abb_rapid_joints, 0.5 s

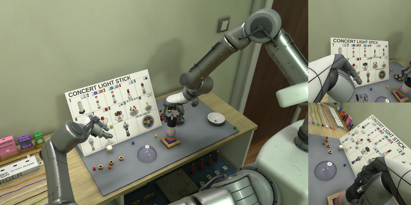R joints 138 20 -143 104 -144 3 -50, 606 0 157, 0 0 -100, 82 57 0, 36, tips 14 23 134, 27 75 136, 7 75 135, -11 44 64. L joints 36 81 -32 91 -55 50 -172, 608 323 245, -11 -69 -71, -99 16 0, 13, tips 15 -30 134, 16 -71 135, 7 -47 80, -11 -43 71. Torso joints 646. Base. Camera -137 686 986, 64 -50 -59, -60 -80 3
T_ROB_R: MoveAbsJ [137.9,20.3,-143.2,103.6,-144.4,3.3,-49.7], vmax, fine, tool0;
T_ROB_R: g_MoveTo 35.6;
T_ROB_R: Set_thumb [14.1,23.4,134.3];
T_ROB_R: Set_index [26.6,74.9,135.7];
T_ROB_R: Set_middle [7.0,75.4,135.5];
T_ROB_R: Set_ring [-10.8,43.9,64.0];
T_ROB_L: MoveAbsJ [35.7,81.1,-31.7,91.2,-55.0,50.1,-171.8], vmax, fine, tool0;
T_ROB_L: g_MoveTo 13.1;
T_ROB_L: Set_thumb [15.2,-29.9,133.8];
T_ROB_L: Set_index [16.3,-71.5,135.2];
T_ROB_L: Set_middle [6.8,-46.9,79.9];
T_ROB_L: Set_ring [-10.7,-43.3,71.5];
Set_torso [645.6];
Set_base [0.0,0.0,0.0];

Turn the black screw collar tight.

T_ROB_R: MoveAbsJ [137.2,21.5,-142.6,103.4,-146.2,2.1,-51.4], vmax, fine, tool0;
T_ROB_R: g_MoveTo 41.9;
T_ROB_R: Set_thumb [13.3,19.4,134.4];
T_ROB_R: Set_index [26.8,79.4,135.9];
T_ROB_R: Set_middle [6.9,79.8,135.6];
T_ROB_R: Set_ring [-10.8,43.9,66.2];
T_ROB_L: MoveAbsJ [35.8,81.1,-31.8,91.2,-55.0,50.1,-171.8], vmax, fine, tool0;
T_ROB_L: g_MoveTo 12.6;
T_ROB_L: Set_thumb [15.1,-29.5,133.8];
T_ROB_L: Set_index [16.3,-70.8,135.1];
T_ROB_L: Set_middle [6.6,-47.1,79.9];
T_ROB_L: Set_ring [-10.6,-43.3,71.1];
